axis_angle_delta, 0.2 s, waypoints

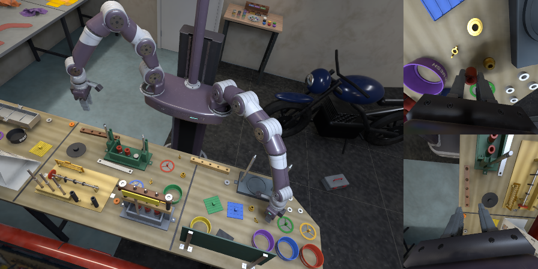R 268 -441 263, -1 0 -100, 96 27 -1, 36. L 453 569 47, 7 13 -99, -87 49 0, 27. Base. Camera 976 208 1132, -64 -6 -77, -25 96 13

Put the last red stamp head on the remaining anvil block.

right position: 0.0 -0.1 0.0; rotation: 0.99 -0.15 0.02 0.1
left position: -0.9 -8.5 3.9; rotation: 0.11 0.86 0.50 0.7; gripper: 0.0
base: 0.0 0.1 0.0
